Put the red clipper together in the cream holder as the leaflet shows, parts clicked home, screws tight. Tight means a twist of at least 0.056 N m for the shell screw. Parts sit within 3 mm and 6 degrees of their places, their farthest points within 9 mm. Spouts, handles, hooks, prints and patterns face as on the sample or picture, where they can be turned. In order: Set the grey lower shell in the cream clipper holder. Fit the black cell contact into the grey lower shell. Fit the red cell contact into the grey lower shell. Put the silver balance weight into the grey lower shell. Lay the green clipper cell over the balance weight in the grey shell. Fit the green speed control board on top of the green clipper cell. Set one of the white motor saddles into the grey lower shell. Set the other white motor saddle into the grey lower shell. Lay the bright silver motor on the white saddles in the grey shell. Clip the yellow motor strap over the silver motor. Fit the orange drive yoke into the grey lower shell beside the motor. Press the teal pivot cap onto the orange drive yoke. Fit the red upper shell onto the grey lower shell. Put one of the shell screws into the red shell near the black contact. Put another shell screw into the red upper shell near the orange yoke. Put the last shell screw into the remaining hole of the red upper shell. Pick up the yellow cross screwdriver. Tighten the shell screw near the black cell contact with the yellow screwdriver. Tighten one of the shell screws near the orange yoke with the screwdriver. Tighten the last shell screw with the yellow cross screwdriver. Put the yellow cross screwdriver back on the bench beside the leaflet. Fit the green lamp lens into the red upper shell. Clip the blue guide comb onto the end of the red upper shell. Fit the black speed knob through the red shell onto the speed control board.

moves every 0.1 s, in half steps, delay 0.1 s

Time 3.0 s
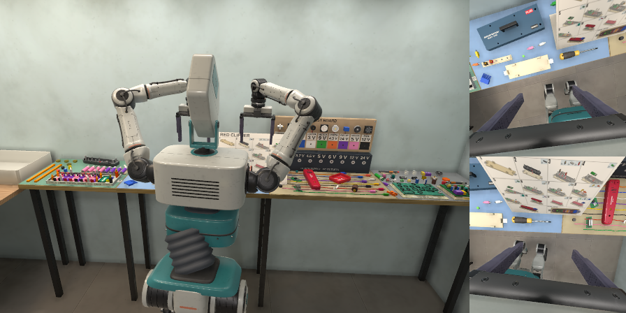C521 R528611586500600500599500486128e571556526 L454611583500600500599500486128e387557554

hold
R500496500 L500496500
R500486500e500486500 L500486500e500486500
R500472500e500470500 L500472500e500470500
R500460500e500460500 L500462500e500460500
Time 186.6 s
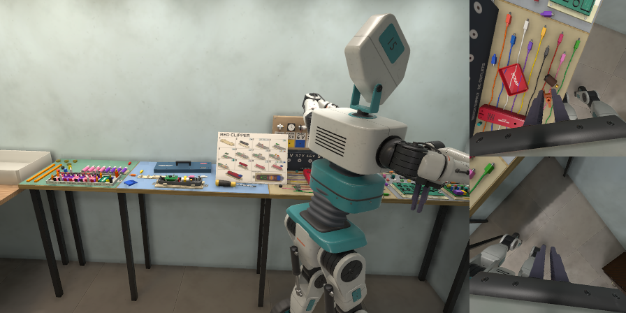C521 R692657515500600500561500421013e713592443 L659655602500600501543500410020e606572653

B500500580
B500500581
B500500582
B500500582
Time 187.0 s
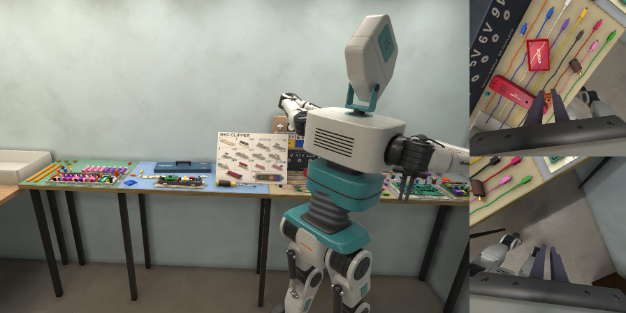C521 R689657536500600500579500438013e728592472 L636655612500600501564500423020e573572649

B500500581
B500500579
B500500577
B500500575
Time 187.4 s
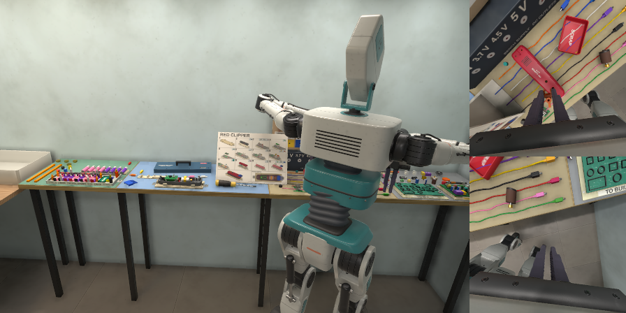C521 R680657559500600500593500463013e735592504 L608655617500600501583500444020e540572637

B500500572
B500500568
B500500563
B500500557
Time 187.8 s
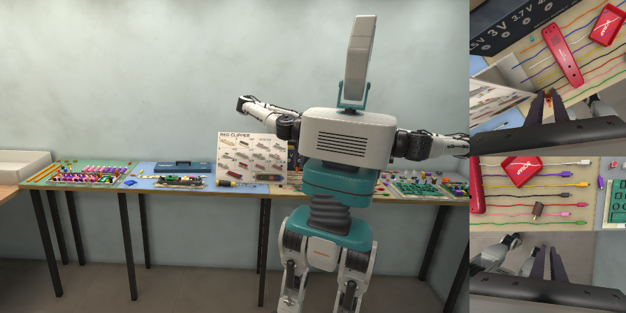C521 R670657573500600500598500481013e734592533 L589655615500600501592500461020e515572619

B500500552
B500500546
B500500540
B500500533
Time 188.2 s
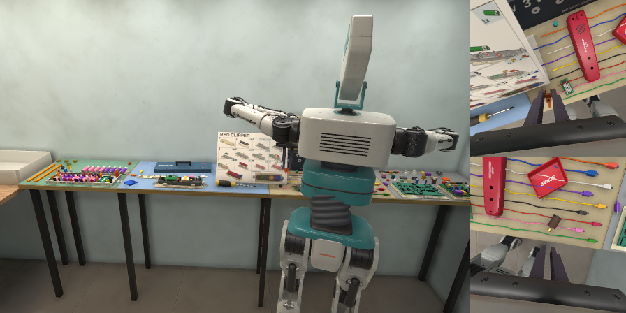C521 R660657583500600500600500498013e730592554 L572655611500600501597500477020e499572603

B500500526
R501500498 B500500518
L502500501 B500500511
hold
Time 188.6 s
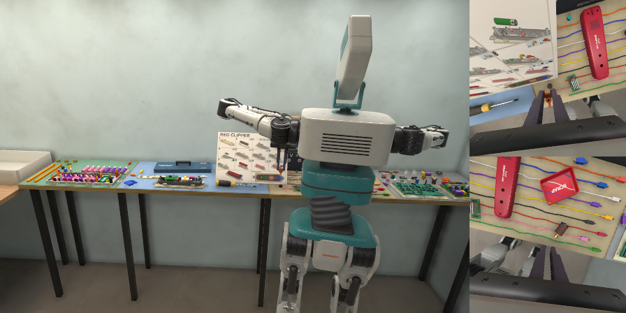C521 R654657587500600500600500507013e726592564 L564655608500600501599500485020e493572594

hold
L497500501
L484500499500494500500
L465500498500484500500
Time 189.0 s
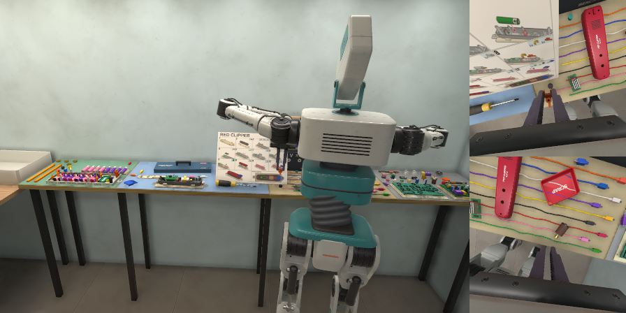C521 R654657587500600500600500507013e726592565 L564655608499600500599501486020e492572593

L433502499500472500500
L406502497500462500500
L388502495500454500500
L381502495499450502500
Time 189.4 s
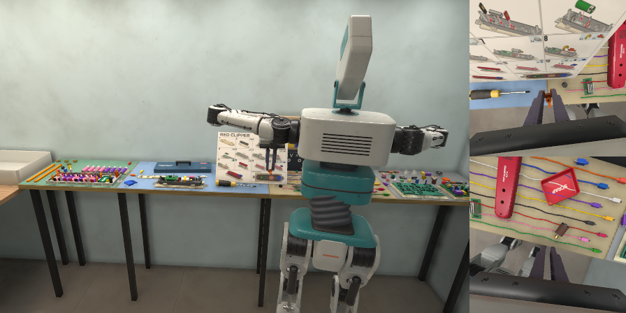C521 R654657587500600500600500507013e726592565 L547655608500600500599500510020e481577579

L380502497499450502500
L379504498499450502500
L377504497501450503500e488540398
L377502497501450503500e497538411
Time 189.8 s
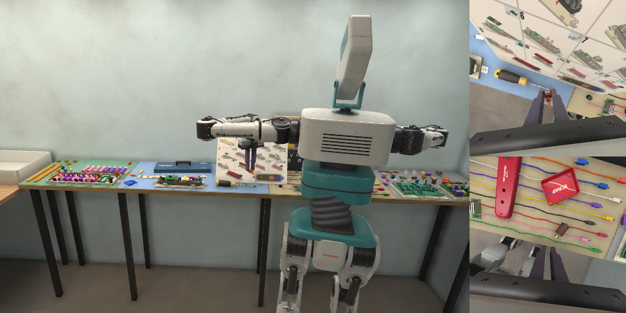C521 R654657587500600500600500507013e726592565 L524655607501600500590499543020e472586552

L380502497499450502500e502530429
L379502498499450502500e505522446
L379502498499448502500
L379502498501448503500
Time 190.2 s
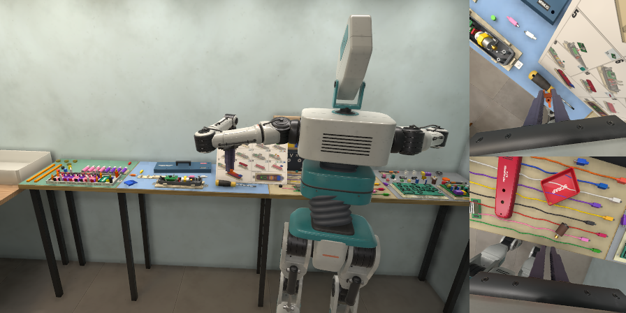C521 R654657587500600500600500507013e726592565 L497656606501600500568500573020e473593535

L379502498501450503500e503508481
L377502500501450503500e502506494
L377502500499450502500e499502504
L385502500499452502500
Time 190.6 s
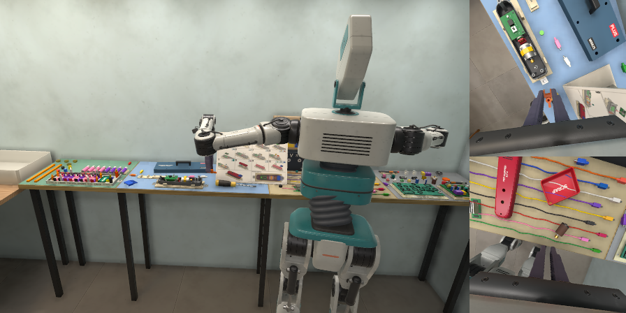C521 R654657587500600500600500507013e726592565 L470657605501600500534500594020e473595530

L408506501501462503500
L433512503502472504500
L462520503501484503500
L486524503
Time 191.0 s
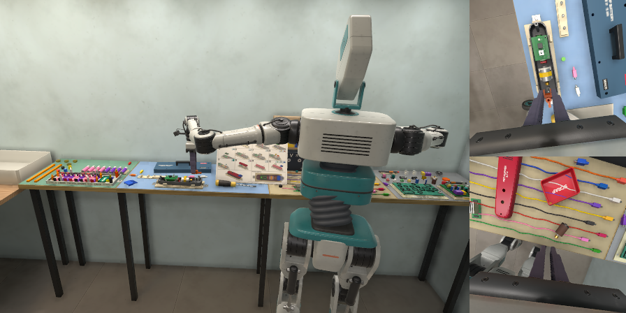C521 R654657587500600500600500507013e726592565 L449659604501600500504500600020e473594533

L496516502
L499506502
hold
hold
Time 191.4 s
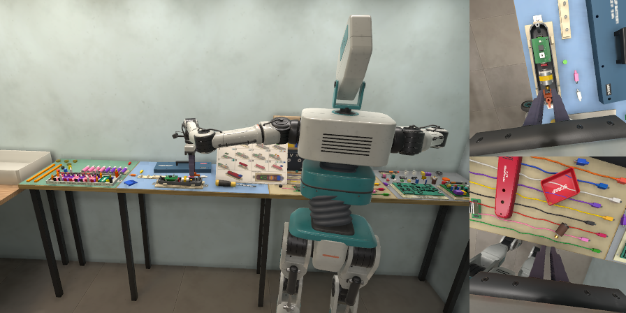C521 R654657587500600500600500507013e726592565 L448662604500600500503500600020e473593534

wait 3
L500508500
L500516500
L500520500
L500520500
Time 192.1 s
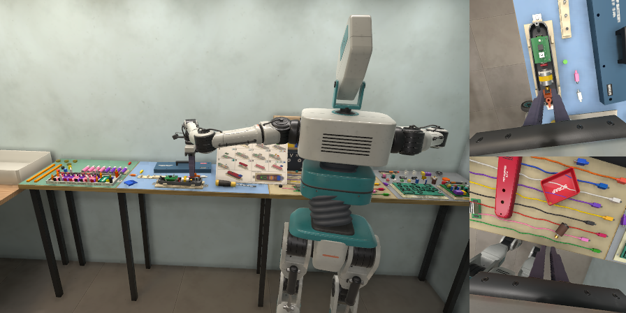C521 R654657587500600500600500507013e726592565 L448663604500600500503500600020e473593534

L500522500
L500520500e501508503
L500520500
L500518500
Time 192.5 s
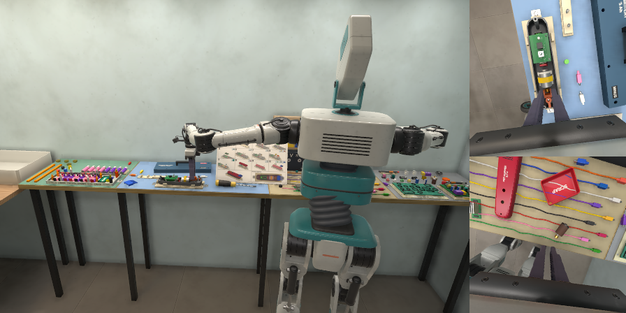C521 R654657587500600500600500507013e726592565 L448669605500600500503500600020e473594534

L500510500
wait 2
L500502500500500500510
L500502500500500500505
hold
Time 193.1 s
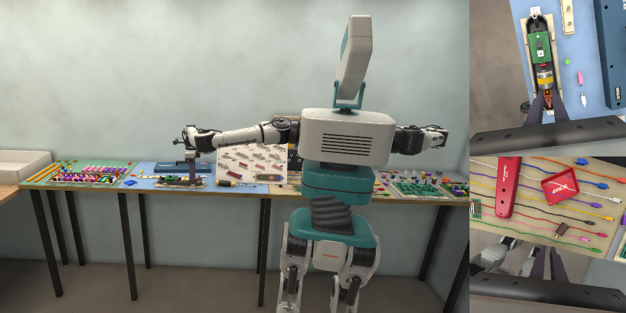C521 R654657587500600500600500507013e726592565 L448671605500600500503500600020e473594534

hold
hold
hold
L500490500
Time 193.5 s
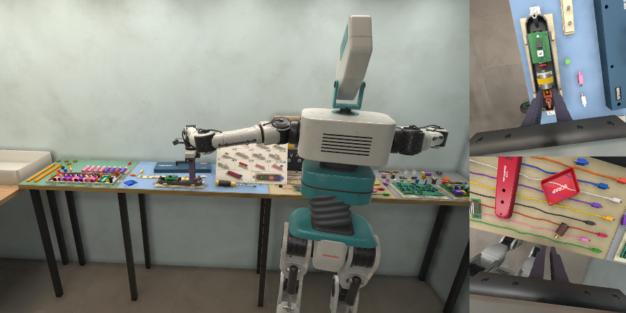C521 R654657587500600500600500507013e726592565 L448671605500600500503500600025e473594534

L500476500
L507458500500504500500
L517444499500508500500
L545450501500520500500
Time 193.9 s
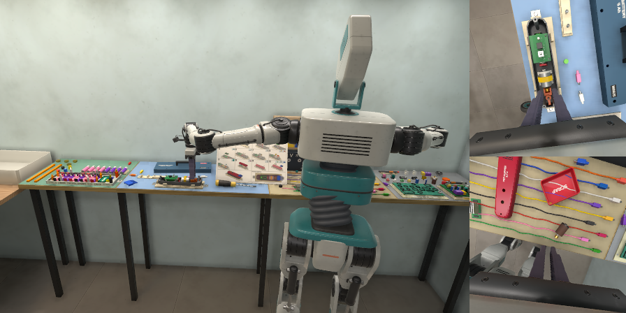C521 R654657587500600500600500507013e726592565 L448667605500600500504500600025e473594534

L587474503500540500500e503506485
L618492504500552500500e503510488
L628498503500556500500e502504494
L627498501498558499500e498494506
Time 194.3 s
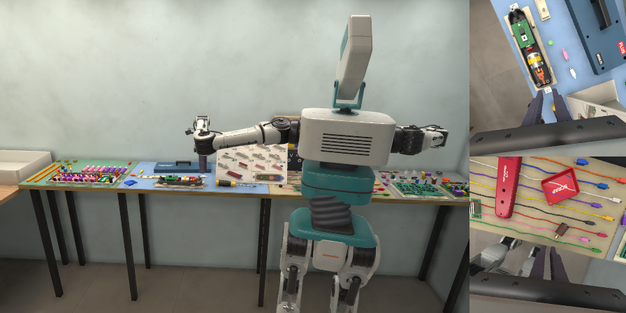C521 R654657587500600500600500507013e726592565 L465659605500600501531500595025e473595530

L626498502498558499500e497492519
L629498504499558497500e495488533
L629496504499558497500e494486544
L628496503499558497500e496484560
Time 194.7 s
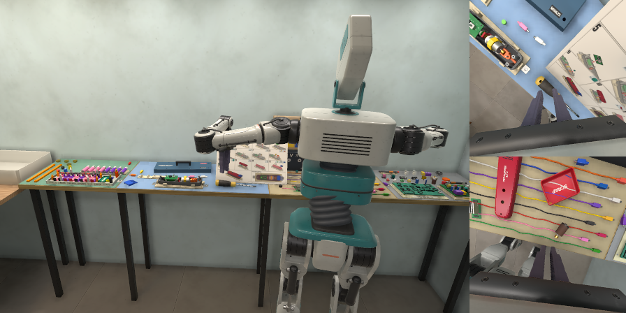C521 R654657587500600500600500507013e726592565 L493658606499600500568501573025e473593534

L628498506499556497500
L628498506499556497500
L629496509499558497500
L627496515501550498500
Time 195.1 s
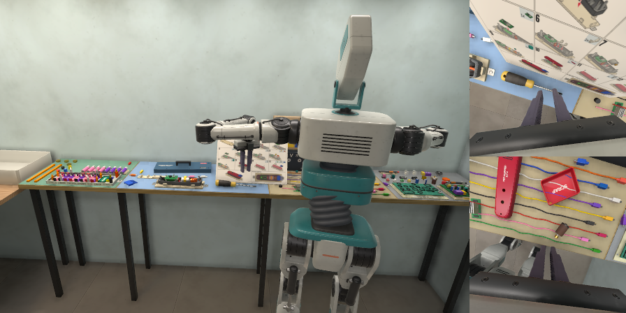C521 R654657587500600500600500507013e726592565 L521657607499600500593501537025e472587550

L626496524503534499500
L626496531504522498500e564448634
L623496539504512498500e580448628
L619494545504506498500
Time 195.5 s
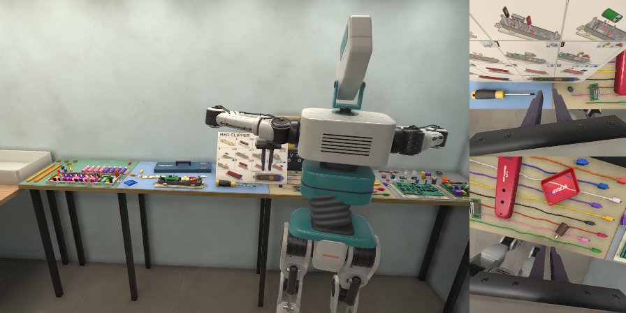C521 R654657587500600500600500507013e726592565 L549656612499600502600501509025e482576580

L622494548505506496500
L621494549507506497500
L620496551507506497500
L611500564507506497500
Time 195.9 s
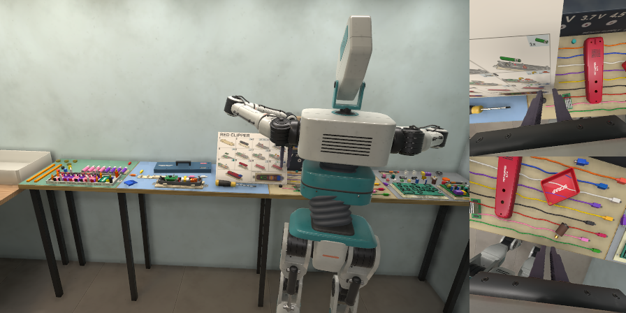C521 R654657587500600500600500507013e726592565 L571655620499600505600501504025e504569603

L593508588508506498500e594498546
L564518598507506500500
L538526598506504499500
L521530584507504497500
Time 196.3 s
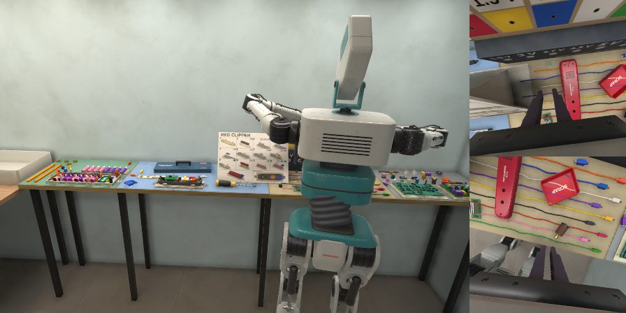C521 R654657587500600500600500507013e726592565 L594657639499600510600501499025e525570614

L508532560
L502534540
L503536528
L502536523
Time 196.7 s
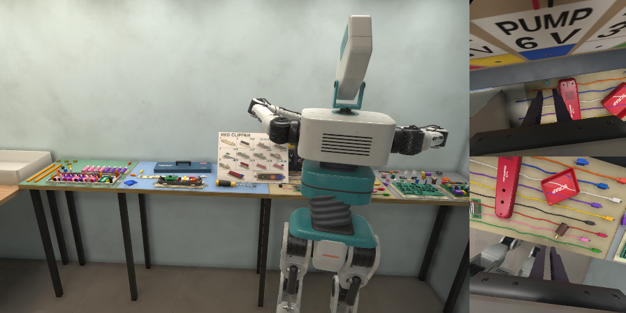C521 R654657587500600500600500507013e726592565 L597664652500599512600500497025e531575616

L501532517e512510503
L499522512
L499510504
hold
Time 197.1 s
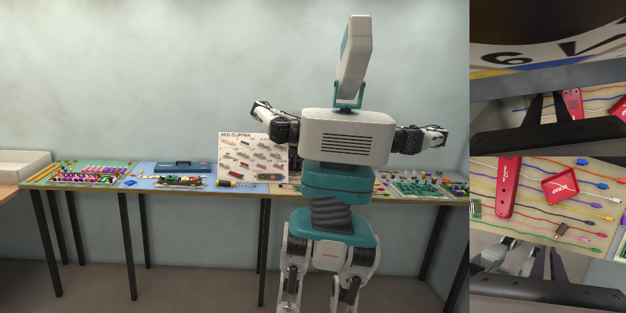C521 R654657587500600500600500507013e726592565 L598670656500599512600500497025e533578617

hold
hold
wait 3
L500508500
L500518500
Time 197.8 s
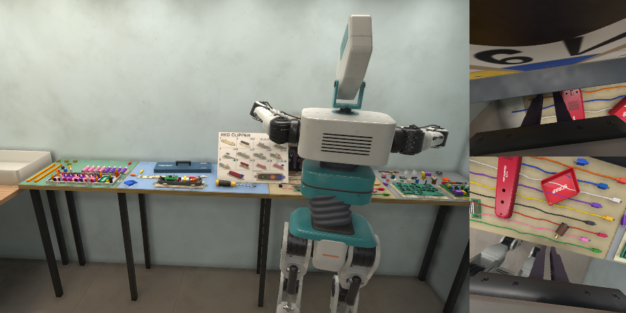C521 R654657587500600500600500507013e726592565 L598671656500599513600500497025e533579617

L500524500497500501500
L502524501
L502522501
L500518500
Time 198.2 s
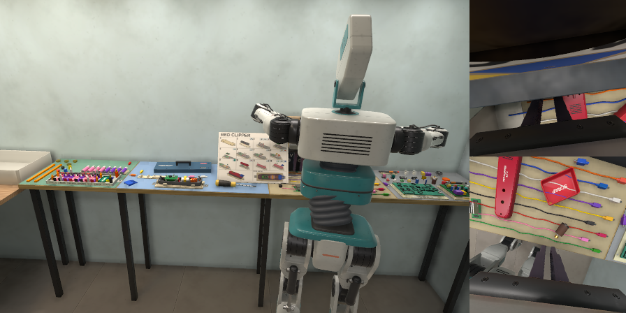C521 R654657587500600500600500507013e726592565 L598676656500599511600500497025e535581617

hold
hold
L500500500500500500475
hold
hold
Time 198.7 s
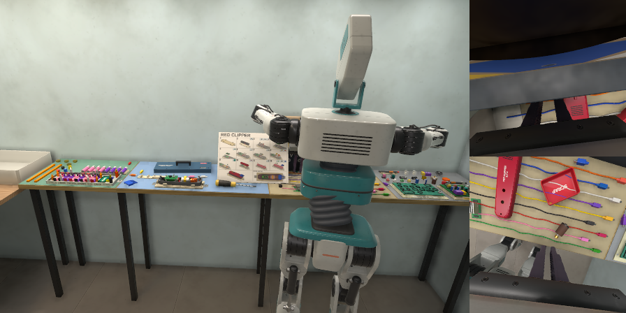C521 R654657587500600500600500507013e726592565 L598678656500599511600500497025e535583618

hold
hold
hold
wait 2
L500486500
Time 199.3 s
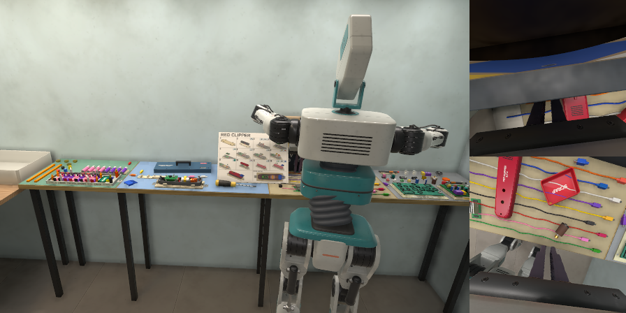C521 R654657587500600500600500507013e726592565 L598678656500599511600500497013e535583618

L499468497
L498444489
L498428477500502500500
L496430463499510502500e475454491
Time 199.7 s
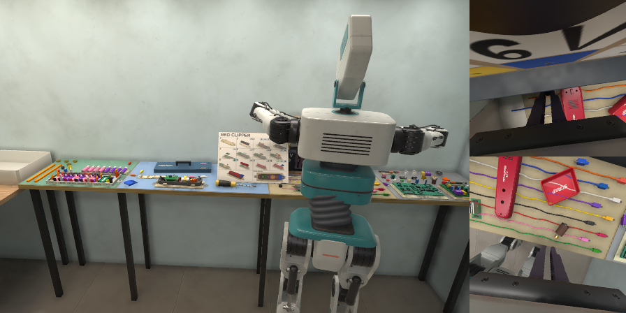C521 R654657587500600500600500507013e726592565 L597669654500599512600500497013e533579617

L493442450498524503500
L487464429497548505500
L481484413496570507500
L472496409496580509500e458488484
